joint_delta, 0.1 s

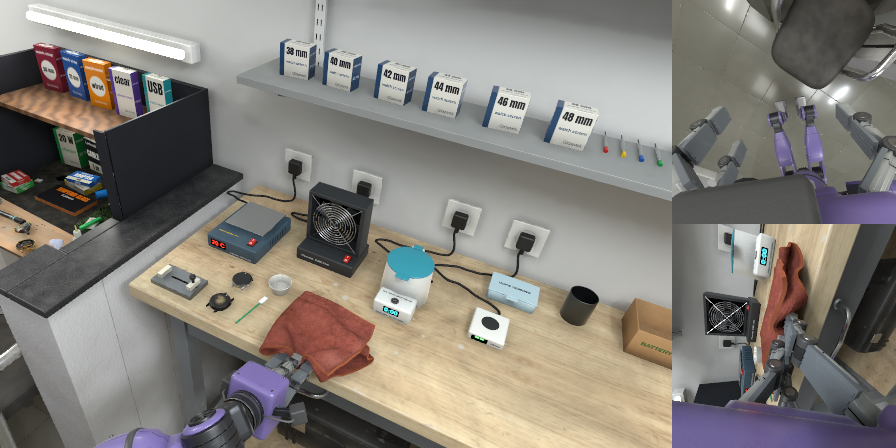R joints -22 50 102 52 104 -57 -140, 49 -979 906, 66 -67 -34, -24 24 -94, 0. L joints 136 51 -49 109 -67 116 -84, 488 -7 974, 0 0 -100, 0 -100 0, 128. Torso joints 183. Camera -479 -805 1621, 75 -32 -58, -33 -94 9

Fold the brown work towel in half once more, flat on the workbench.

R487515508488502496507500
